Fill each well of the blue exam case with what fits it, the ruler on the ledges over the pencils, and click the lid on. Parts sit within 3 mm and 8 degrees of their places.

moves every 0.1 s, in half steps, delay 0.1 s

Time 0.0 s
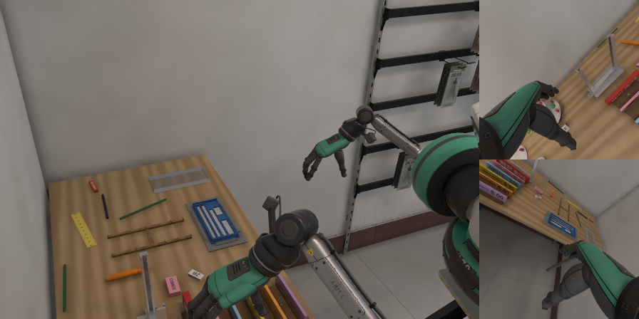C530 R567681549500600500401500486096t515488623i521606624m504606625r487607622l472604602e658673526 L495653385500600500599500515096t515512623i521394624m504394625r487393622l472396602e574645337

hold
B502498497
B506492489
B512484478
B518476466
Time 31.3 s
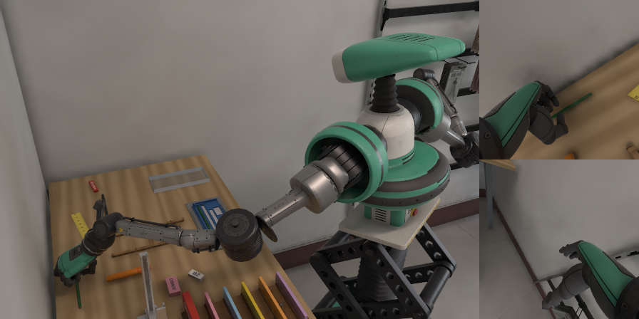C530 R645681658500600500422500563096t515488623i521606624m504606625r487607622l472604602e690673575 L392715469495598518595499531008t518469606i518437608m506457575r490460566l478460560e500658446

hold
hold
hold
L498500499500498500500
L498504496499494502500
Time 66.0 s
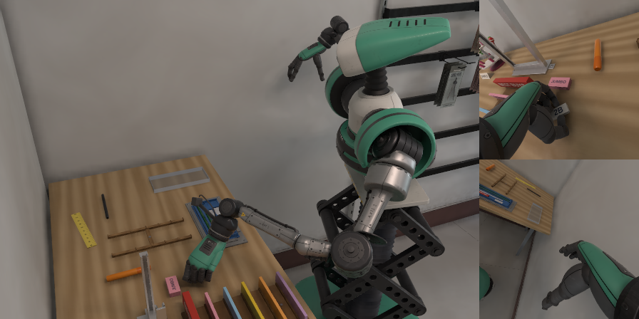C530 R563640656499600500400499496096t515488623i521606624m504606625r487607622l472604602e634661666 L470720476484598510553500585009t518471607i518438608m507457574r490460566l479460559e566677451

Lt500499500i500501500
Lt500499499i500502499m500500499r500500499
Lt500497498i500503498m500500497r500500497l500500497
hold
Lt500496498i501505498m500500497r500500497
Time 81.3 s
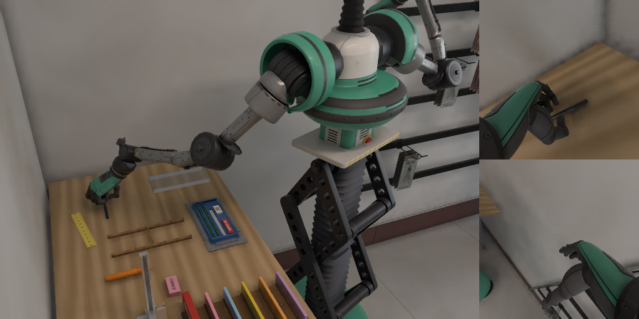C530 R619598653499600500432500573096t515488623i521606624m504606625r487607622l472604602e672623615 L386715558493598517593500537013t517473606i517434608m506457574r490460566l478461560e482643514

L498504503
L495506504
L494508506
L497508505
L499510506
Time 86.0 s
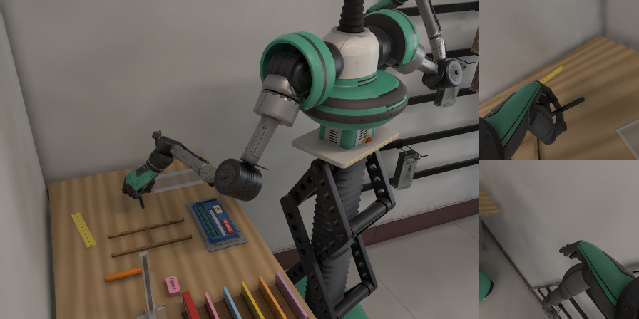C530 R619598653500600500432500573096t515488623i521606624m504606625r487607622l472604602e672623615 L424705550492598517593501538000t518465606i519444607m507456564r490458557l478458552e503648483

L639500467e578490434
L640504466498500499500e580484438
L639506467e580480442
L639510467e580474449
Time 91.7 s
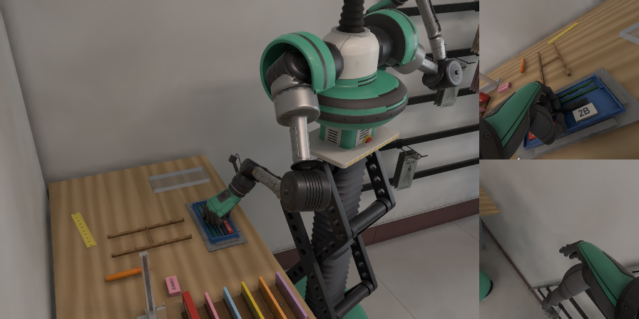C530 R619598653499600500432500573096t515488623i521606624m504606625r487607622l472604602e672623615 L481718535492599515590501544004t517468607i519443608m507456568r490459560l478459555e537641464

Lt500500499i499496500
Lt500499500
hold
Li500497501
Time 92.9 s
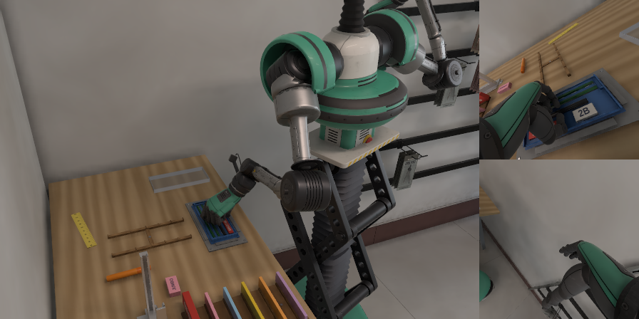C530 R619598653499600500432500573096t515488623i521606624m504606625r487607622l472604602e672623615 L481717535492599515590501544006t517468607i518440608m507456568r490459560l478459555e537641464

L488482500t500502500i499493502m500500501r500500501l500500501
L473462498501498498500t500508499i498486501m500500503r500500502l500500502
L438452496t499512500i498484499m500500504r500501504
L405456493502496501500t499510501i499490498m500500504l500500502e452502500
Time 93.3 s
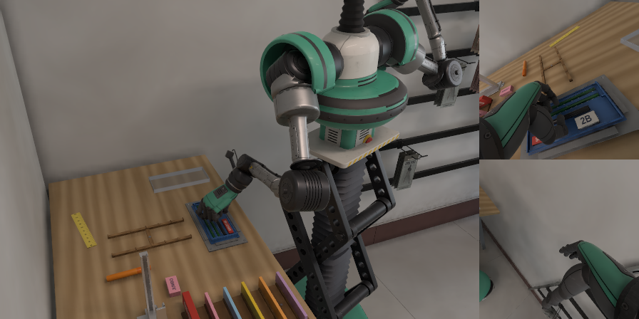C530 R619598652499600500432499573096t515488623i521606624m504606625r487607622l472604602e672623615 L472710534492598515589500545022t517478606i516425608m507456572r490460563l478460557e535640463

L377464493502496501500t499506500i499497499m500500503r500501503e437508510
L363476492502496501500r500500502e430512517
L357488491502496501500i500501500l501500501e426514524
L358494489502496501500e424512528
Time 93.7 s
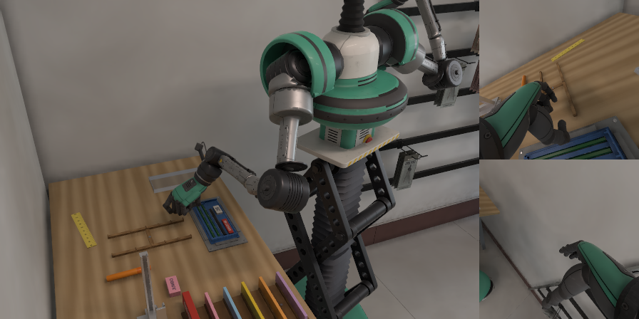C530 R619598653499600500432499573096t515488623i521606624m504606625r487607622l472604602e672623615 L448706533491598516588500547026t516481606i516425608m507456574r490460566l478460558e521642467

L360496490503496502500e424508535
L360498490503496502500l500501501e424506539
L360500490501496503500e422504547
L358504489501496503500e421502553
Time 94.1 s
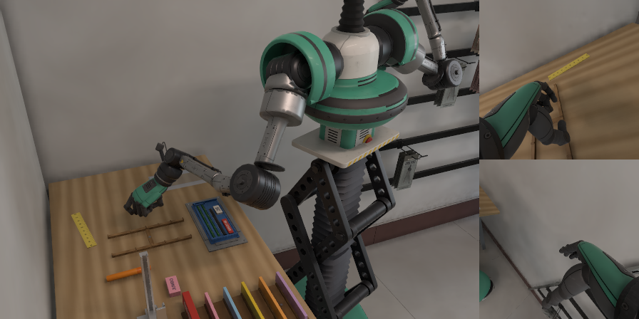C530 R619598652499600500432499573096t515488623i521606624m504606625r487607622l472604602e672623615 L415706531490598518587499550026t516481606i516425608m507456574r490460566l478460559e505644475

L360508490501496503500e422496563
L362514491501496503500e423494573
L371522492501496503500
L385532491502496504500
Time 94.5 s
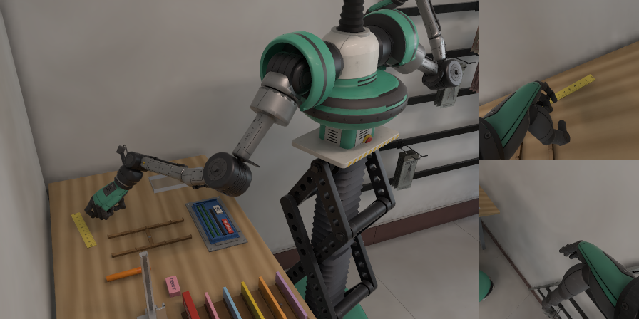C530 R619598652499600500432499573096t515488623i521606624m504606625r487607622l472604602e672623615 L390709529489598519585499552026t516481606i516425608m507456574r490460566l478461559e488642490

L420538495501496503500
L457540498
L486528501499498502500
hold
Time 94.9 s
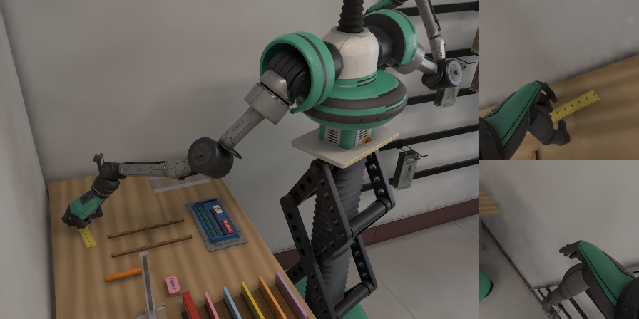C530 R619598653499600500432500573096t515488623i521606624m504606625r487607622l472604602e672623615 L378716528489597520584499554026t516481606i516425608m507456574r490460566l478461559e481640503

hold
hold
L500502500
hold
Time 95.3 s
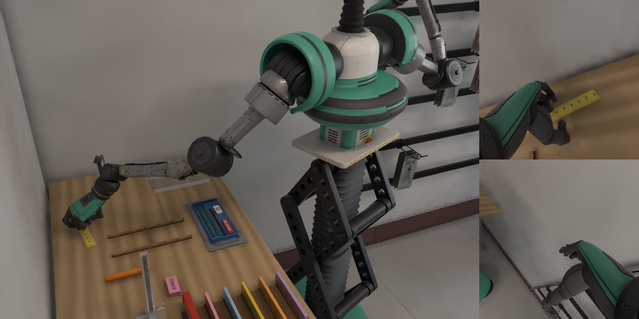C530 R619598653499600500432500573096t515488623i521606624m504606625r487607622l472604602e672623615 L379716528488597519584500554026t516481606i516425608m507456574r490460566l478461559e481641503

L498502499
L498504496500502500500
L496508495
L494508494
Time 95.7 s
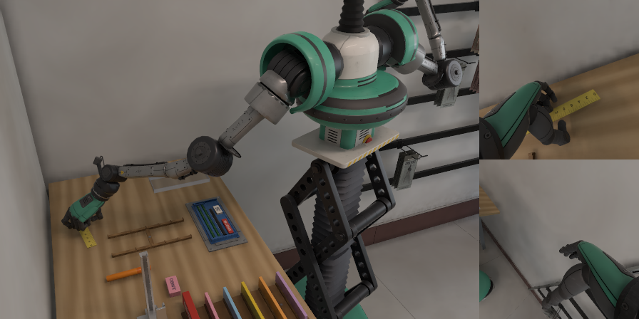C530 R619598653499600500432500573096t515488623i521606624m504606625r487607622l472604602e672623615 L378717527488597519585500553026t516481606i516425608m507456574r490460566l478461559e480640504

L496508495
L498510496
L499512497499500502500
L498510499
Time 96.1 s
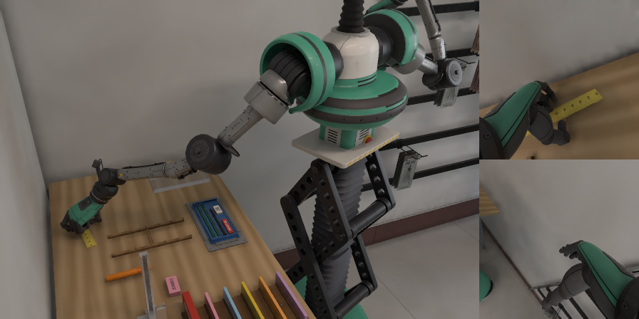C530 R619598653499600500432500573096t515488623i521606624m504606625r487607622l472604602e672623615 L377719527488597519585500553026t516481606i516425608m507456574r490460566l478461559e479640506

L500512500
L500512500
L500512500
L498510499
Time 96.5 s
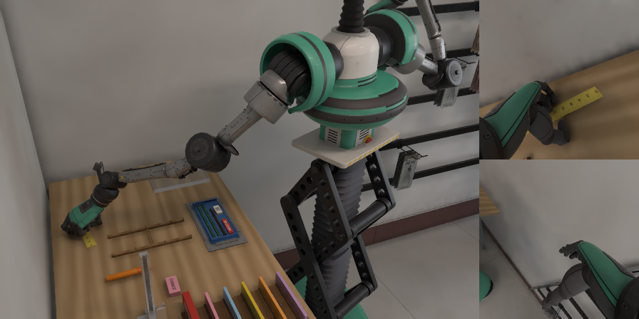C530 R619598653499600500432500573096t515488623i521606624m504606625r487607622l472604602e672623615 L377721527488597519585500553026t516481606i516425607m507456574r490460566l478461559e479640508

L500500500
hold
hold
hold
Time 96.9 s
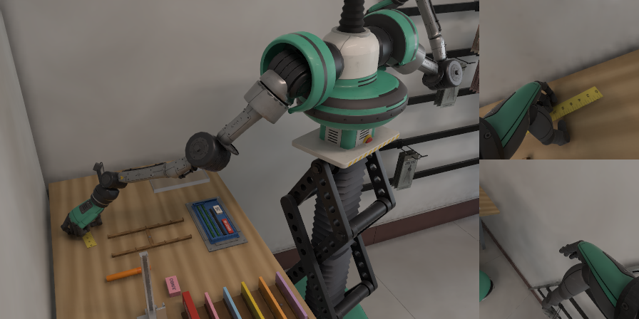C530 R619598653499600500432500573096t515488623i521606624m504606625r487607622l472604602e672623615 L377721527488597519585500553026t516481606i516425607m507456574r490460566l478461559e479640508

hold
Li500499500
Lt500498500i500503500
Lt501496500i501505500
Lt501496500
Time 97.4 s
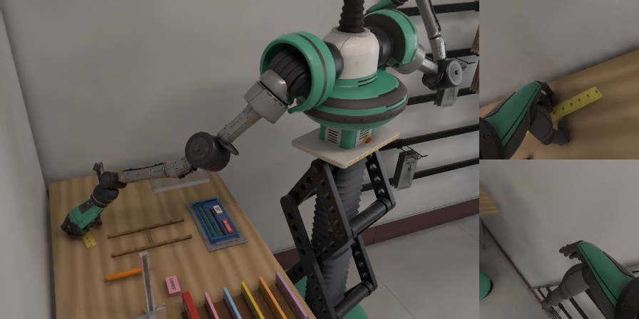C530 R619598653499600500432500573096t515488623i521606624m504606625r487607622l472604602e672623615 L377721527488597519585500553025t516481606i516426607m507456574r490460566l478461559e479640508

L500502500t501497500i501505500
Lt500498500i500505500
Li500505500
Lt500497500i500505500
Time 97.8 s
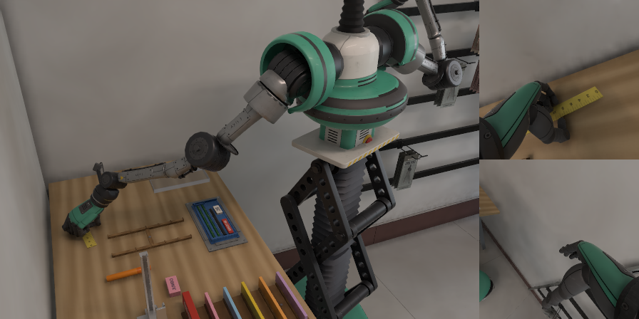C530 R619598653499600500432499573096t515488623i521606624m504606625r487607622l472604602e672623615 L377721527488597519585500553018t517477606i517433607m507456574r490460566l478461559e479640508

Lt500496500i500505500
Lt500496500i500505500
Lt500500501i500501500
Lt500498499i500502498r500500499
L500502500t500497499i501504498m500500497r500500497l501500497
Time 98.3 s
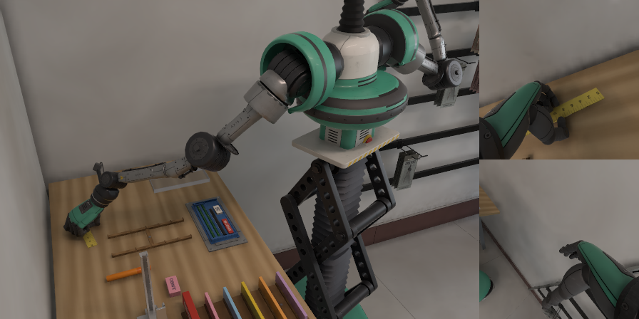C530 R619598653499600500432499573096t515488623i521606624m504606625r487607622l472604602e672623615 L377721527488597519585500553014t517475607i518436608m507456574r490460566l478461559e479640508

hold
Lt500496499i501505498m500500497r500500497
Lm500500497r500500497l500500498
Lm500500497l500500498
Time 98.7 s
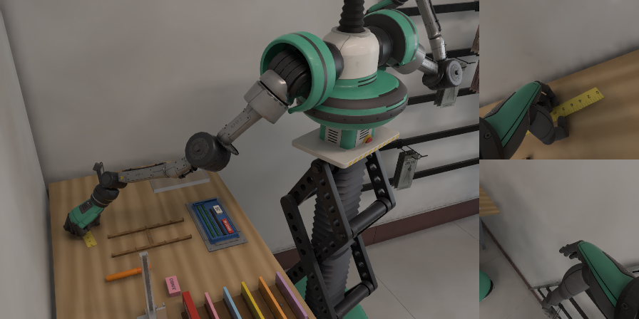C530 R619598653499600500432499573096t515488623i521606624m504606625r487607622l472604602e672623615 L377721527488597519585500553013t517474607i518435608m507456571r490460563l479460556e479640508

Lm500500497r500500497l500499498
L500498500
L504480500t500498498m500500497r500499498l500499498
L513458501
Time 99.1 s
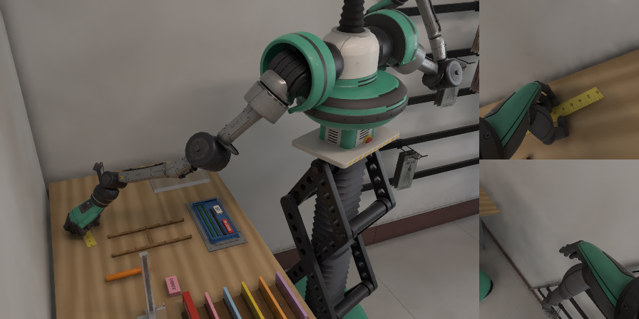C530 R619598653499600500432500573096t515488623i521606624m504606625r487607622l472604602e672623615 L378721527488597519585500553013t517474607i518435608m507456567r490460560l478460554e480640506

L538442501502504501500
L569440505501506498500r500499499
L597446508501506498500
L619456511501508498500
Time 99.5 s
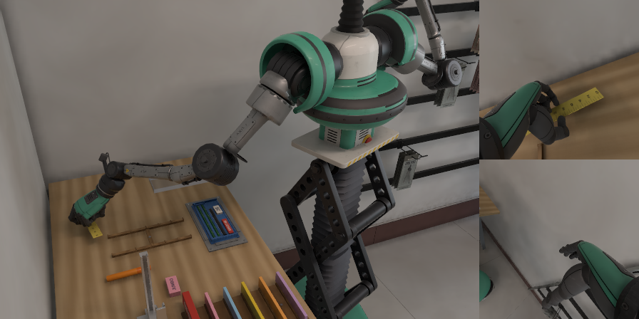C530 R619598652500600500432500573096t515488623i521606624m504606625r487607622l472604602e672623615 L390708528488597520586501551013t518474607i518435608m507456565r490459558l478459553e489643488

L635472511501508498500
L639484511501508498500e580498426
L643494513501506498500e580496438
L643498513501506498500e581494448
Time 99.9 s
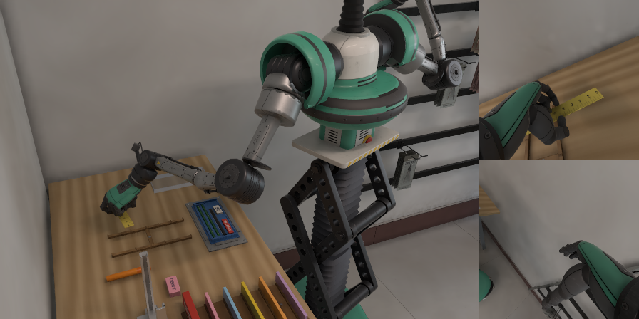C530 R619598653500600500432500573096t515488623i521606624m504606625r487607622l472604602e672623615 L414704530489597520588501547013t518474607i518435608m507456565r490459558l478459553e506642472

L644502512501506498500e583492456
L642504511501506498500e584490463
L642506511500506500500e584488468
L641510512500506500500e582486474
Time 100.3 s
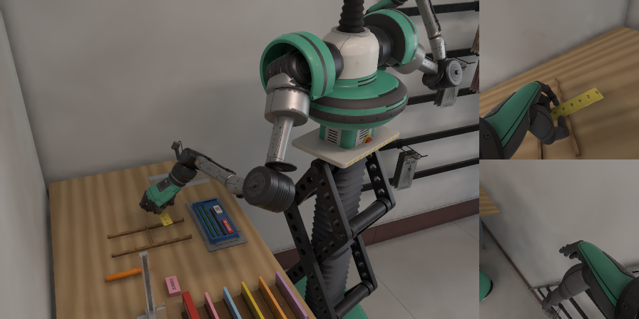C530 R619598653500600500432500573096t515488623i521606624m504606625r487607622l472604602e672623615 L443704532490597521590500544013t518474607i518435608m507456565r490459558l478459553e523640464

L635518511501508498500e577482480
L623526511501508498500e568482486
L596534510501506498500e551490495
L561540506500504500500e531498502
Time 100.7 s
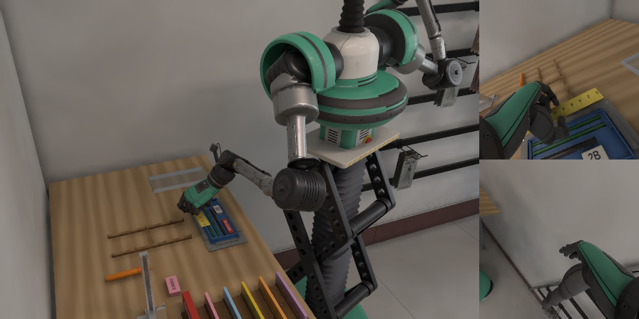C530 R619598653499600500432499573096t515488623i521606624m504606625r487607622l472604602e672623615 L470708534491597522592500539013t518474607i518435608m507456565r490459558l478459553e537637461

L529532503e514502504
L511516502501502498500e505502503
hold
hold
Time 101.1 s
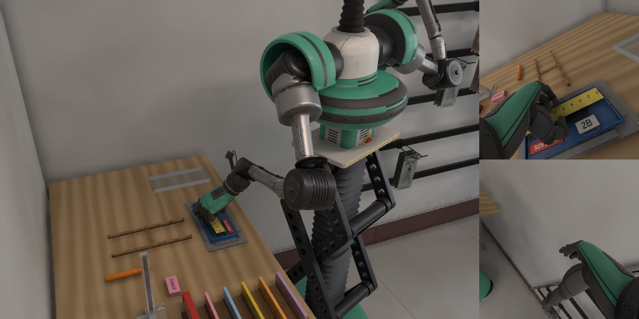C530 R619598653499600500432500573096t515488623i521606624m504606625r487607622l472604602e672623615 L476713535491597522593500538013t518474607i518435608m507456565r490459558l478459553e540638462

hold
hold
L495502497
L490504497503502502500
L490504497505502503500t498498498m500499499r499499499
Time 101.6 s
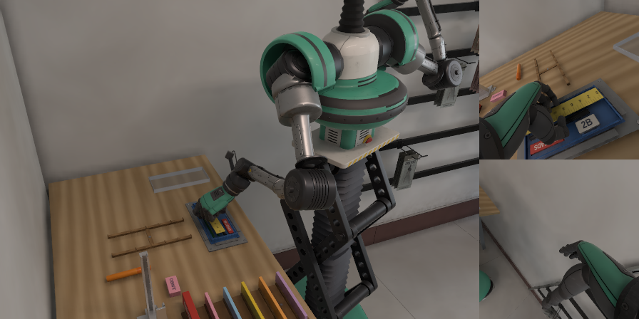C530 R619598653499600500432500573096t515488623i521606624m504606625r487607622l472604602e672623616 L475714535491597523593500537013t518474607i518435608m507456565r490459558l478459553e539637461

L493504496
L495504497502500501500
hold
hold
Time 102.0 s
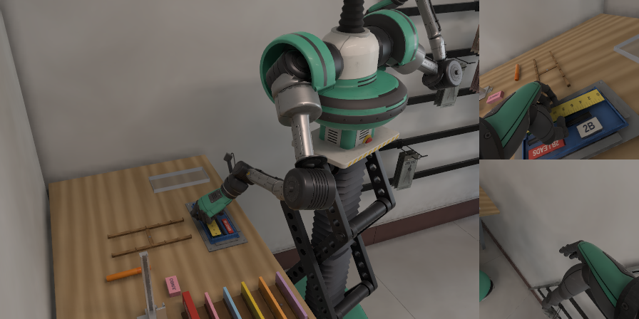C530 R619598652499600500432499573096t515488623i521606624m504606625r487607622l472604602e672623616 L474715534490596525593500537014t516474607i518435608m507455564r489458557l478459553e539637461

hold
L501498503502498501500t500499499i501504499m500501501r500500501
L501498503503492502500m500501502r500500502l501500501
L501502503504492500500m500501503r500501502
L499508502l501501502
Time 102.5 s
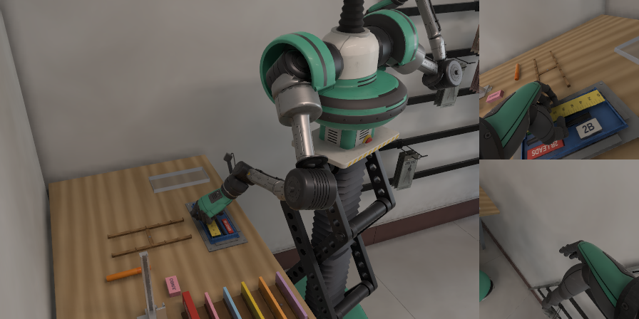C530 R619598652499600500432500573096t515488623i521606624m504606625r487607622l472604602e672623616 L474714535489596526592500540014t517474607i518435609m507456566r490458559l478459553e541638462

L499510502500498500500
L500512500
L501510498
L500506500
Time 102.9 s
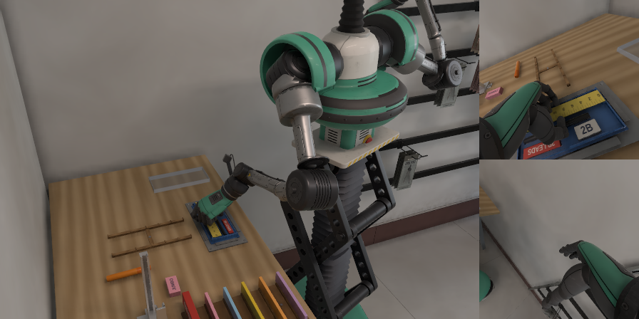C530 R619598653499600500432500573096t515488623i521606624m504606625r487607622l472604602e672623616 L474717535488596526591500541013t517474607i518436608m507456567r490459560l479460555e541639463

L500500500
hold
hold
hold
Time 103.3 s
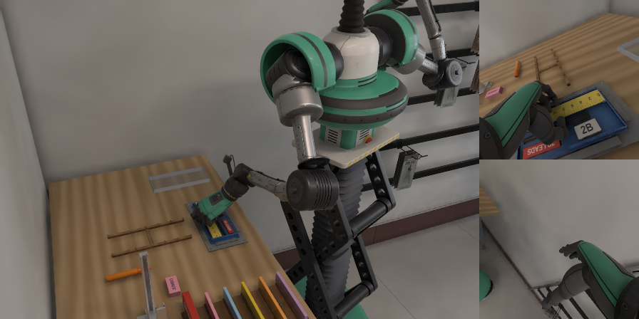C530 R619598653499600500432500573096t515488623i521606624m504606625r487607622l472604602e672623616 L474717535489596526591500541014t517474607i518436609m507456567r490459560l479460555e541639463

hold
hold
Lt500499499i500503499
Lt500499500i500501500
Lt500501500i500499500
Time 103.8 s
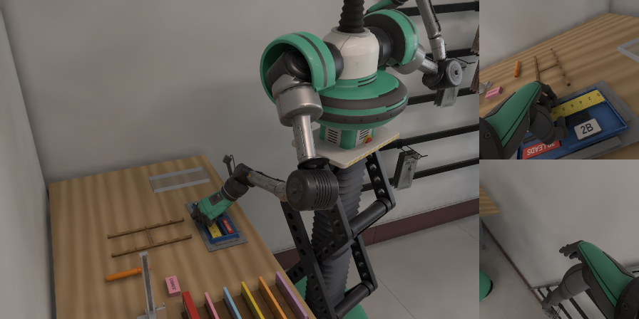C530 R619598653499600500432500573096t515488623i521606624m504606625r487607622l472604602e672623616 L474717535489596526591500541014t517474607i518435609m507456567r490459560l479460555e541639463

Lt500502500i500498500
Lt500503500i500497499
Lt500503500i499495500m500500503r500500502l500500502
Li499496500
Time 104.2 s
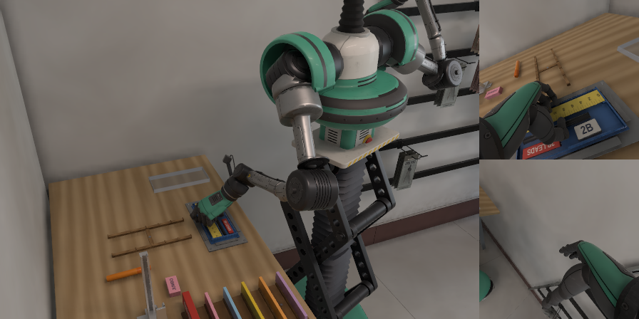C530 R619598653499600500432500573096t515488623i521606624m504606625r487607622l472604602e672623616 L474717535489596526591500541018t517477607i518432608m507456568r490459560l479460555e541639463

hold
Lr500501501
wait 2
Lt499501500
hold
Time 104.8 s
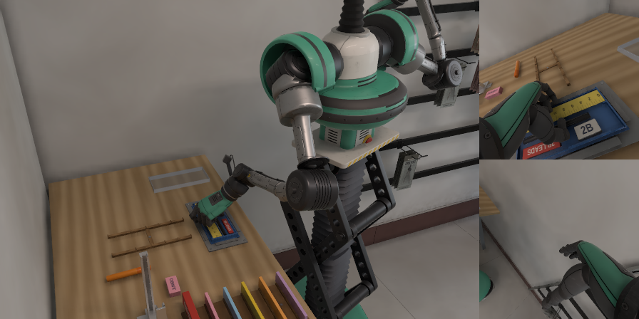C530 R619598653499600500432500573096t515488623i521606624m504606625r487607622l472604602e672623616 L474717535489596526591500541020t517477606i517430608m507456570r490460562l478460557e541639463

hold
hold
L498480503t498506500i499494499m500500502r500500502l500500501
L497458510500502500500t496514507i498488504m500500503l500500502
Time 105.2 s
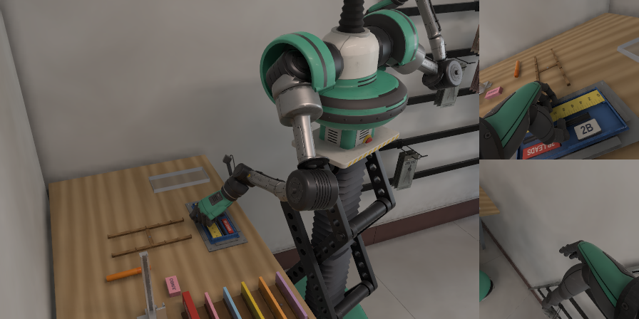C530 R619598653499600500432500573096t515488623i521606624m504606625r487607622l472604602e672623616 L474715535489596526591500541022t516479606i517429608m507456571r490460563l478460557e541639463

L489446523497514501500t499516513i498484513r500500502
L482446538494530503500t500515516i499486516m500500502r500500502
L474452557491548504500t500515511i500485511l501500501e421490484
L470462568488562505500t503516504i500487504e396486488
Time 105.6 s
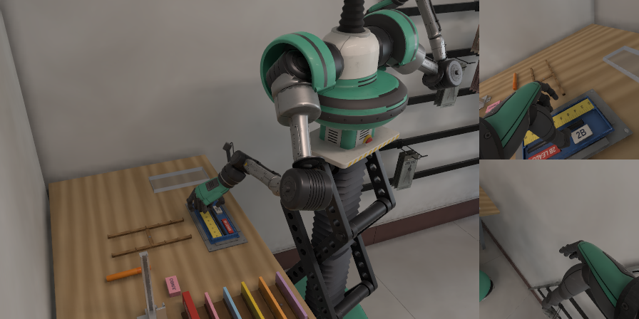C530 R619598653499600500432499573096t515488623i521606624m504606625r487607622l472604602e672623616 L471705543492597524597502522052t514499623i515408624m507456574r490460565l478460559e533637460

L463472583488570505500t502513500i501489500e381488502
L460482593488572505500t501507499i501492498l500501501e377492521
L455488606488568505500t499503499i500495499e375500543
L450494614490566506500e382506563
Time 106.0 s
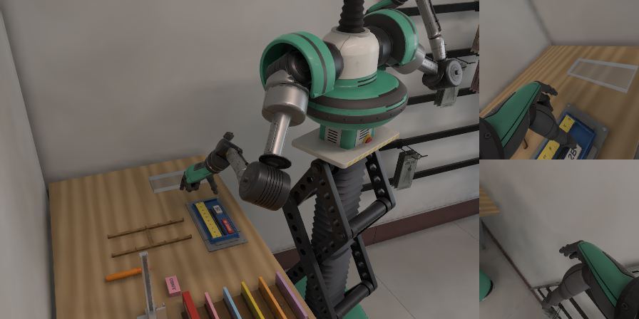C530 R619598652499600500432499573096t515488623i521606624m504606625r487607622l472604602e672623615 L463701561499599517596506473071t516511623i516395624m507456574r490460566l479461560e508636465

L447498619490566506500
L448504618490566506500
L453508609488568505500
L461512595488570505500
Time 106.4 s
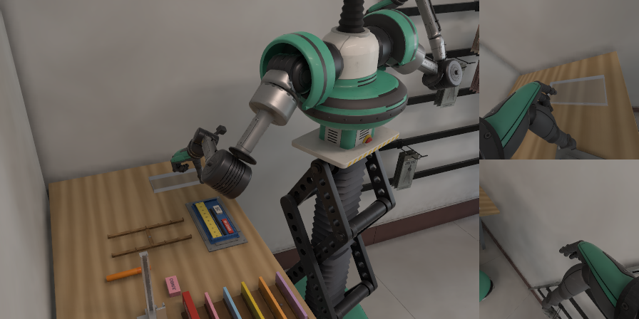C530 R619598653499600500432500573096t515488623i521606624m504606625r487607622l472604602e672623615 L453702584501600507573504432072t515512623i515394624m507456574r490460566l478461560e488638482

L471516573491566504500
L479518552494556503500
L487522534496538502500
L491524523499522502500
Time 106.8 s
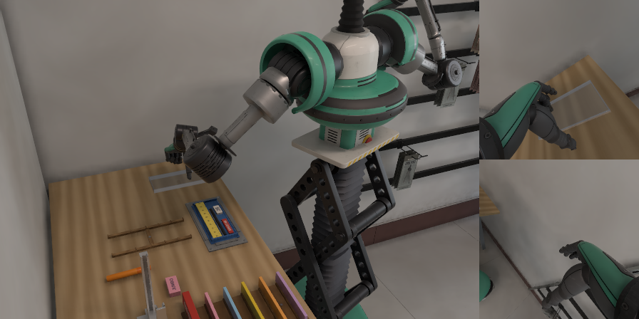C530 R619598653499600500432500573096t515488623i521606624m504606625r487607622l472604602e672623615 L448706596500600500540500408072t515512623i515394624m507456574r490460566l478461560e479636494

L498518511
hold
hold
hold
L500500500
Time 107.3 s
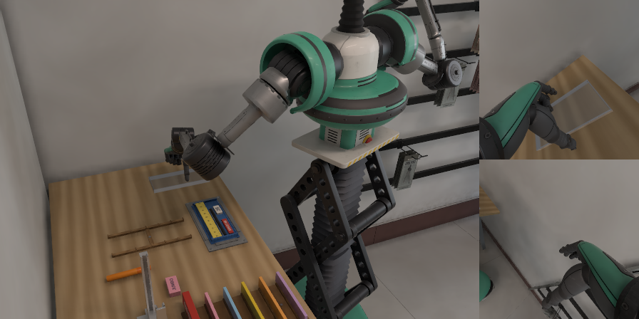C530 R619598653499600500432500573096t515488623i521606624m504606625r487607622l472604602e672623615 L447708597500600500538500407072t515512623i515394624m507456574r490460566l478461560e479636496

Li501500500m500500501
Li502500500m499499512r500501505l501500501
Li504500500m498489533r499499525l502503513
Li505500500m498461547r498474550l499490537
Lm498441537r497443550l494460546
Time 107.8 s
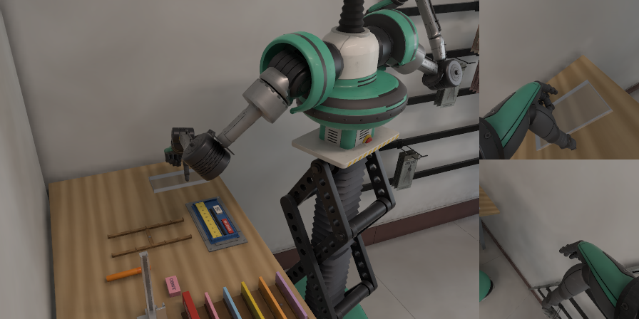C530 R619598653499600500432500573096t515488623i521606624m504606625r487607622l472604602e672623615 L447708597500600500538500407077t515512623i519395624m505445608r489459593l480464576e479636496

Lm499449517r499441529l492433527
Lm500476502r499457506l493445506
Lm500491499r500481498l499474494
Lm500496500l500492496
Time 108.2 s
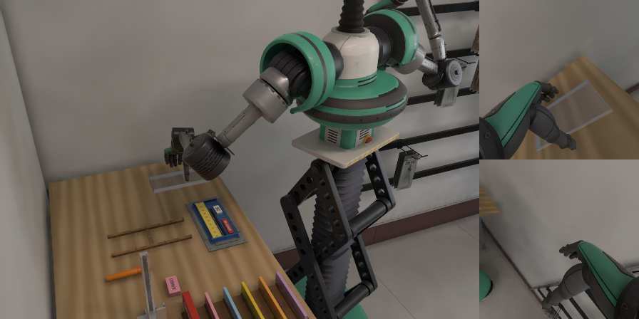C530 R619598653499600500432500573096t515488623i521606624m504606625r487607622l472604602e672623615 L447708597500600500538500407096t515512623i521395624m504396625r487395622l472399604e479636496

Lr500497499
hold
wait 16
L486516504
L475532507499500502500
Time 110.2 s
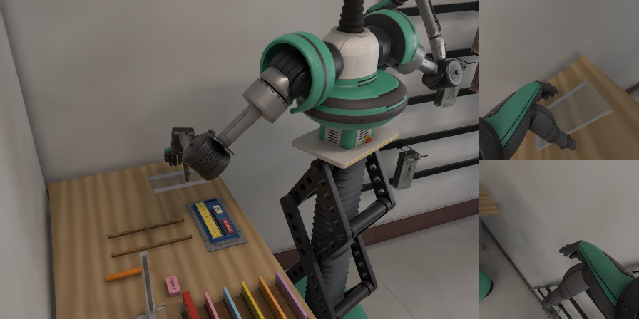C530 R619598653499600500432500573096t515488623i521606624m504606625r487607622l472604602e672623615 L447708597500600500538500407096t515512623i521395624m504393625r487393622l472396602e479637497

L478540506
L491538504
L498524499500500500500
L501508498
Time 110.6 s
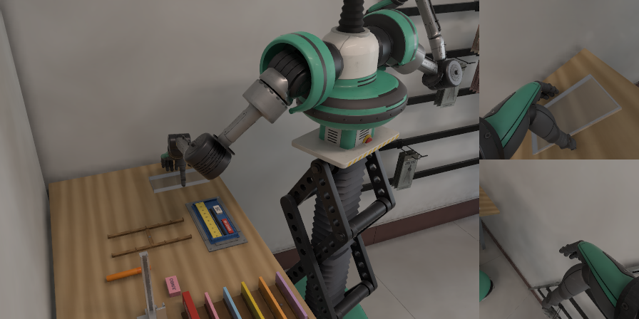C530 R619598653499600500432500573096t515488623i521606624m504606625r487607622l472604602e672623615 L444716598500600500538500407096t515512623i521395624m504393625r487393622l472396602e480639501

hold
hold
hold
Lt500491502i500507502m500503500r500503500l500502501
Lt500489502i500510502m500505500r500505500l500503502
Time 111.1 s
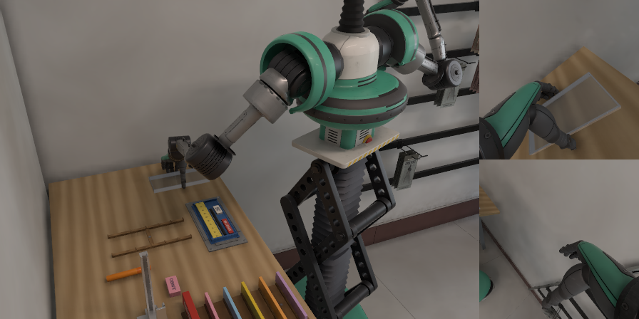C530 R619598653499600500432500573096t515488623i521606624m504606625r487607622l472604602e672623615 L444716598500600500538500407096t515512623i521395624m504393625r487393622l472396602e480639501

Li500509501m500505500r500505500
Lt500499500i500501500m500505500r500505500
Lm500505500r500505500l500503502
Lm500505500r500505500l500503502
